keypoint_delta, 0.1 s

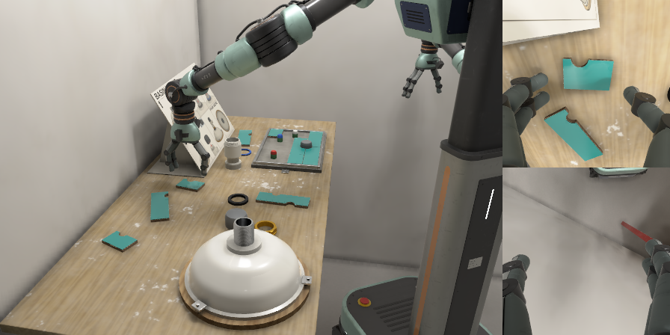R 646 489 1675, 0 100 0, -95 0 -32, 126, tips 0 -75 146, 12 74 147, -12 74 147. L -193 580 1212, 0 100 0, 92 0 -40, 85, tips 0 52 145, 12 -50 146, -12 -51 147. Base. Camera 643, 0 43 90, 100 1 0

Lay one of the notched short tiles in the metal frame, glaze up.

R501500500499500499499500499 L501500500497500500497498500t500500500i500500500 B500500500
